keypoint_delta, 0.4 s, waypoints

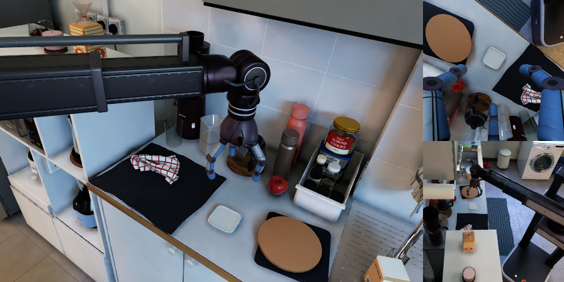R 87 454 543, 0 100 0, -86 0 51, 104, tips 0 -60 147, 52 30 147, -52 30 147. Camera 657, 4 57 82, 100 -7 0

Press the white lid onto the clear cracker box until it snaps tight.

R500598500504500498496500502t500500500i500500500m500500500
